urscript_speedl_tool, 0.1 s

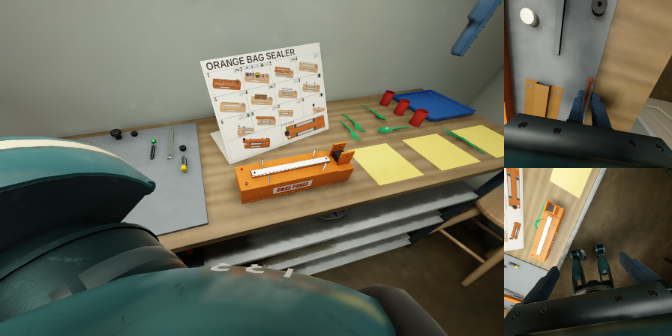R 270 50 198, 0 100 0, 82 0 -57, 110. L -677 387 311, 0 100 -1, -97 0 -26, 14. Base. Head 34 46. Camera 434, 0 72 70, 100 0 0

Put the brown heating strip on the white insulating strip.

speedl(in_tool([0.000, 0.000, 0.000, 0.00, 0.00, 0.00]), a=5) # right
rq_move(0) # right
speedl(in_tool([0.007, 0.006, 0.063, 0.00, 0.00, 0.00]), a=5) # left
rq_move(223) # left
set_base([0.000, 0.000, 0.00])
set_head([0.00, 0.00])
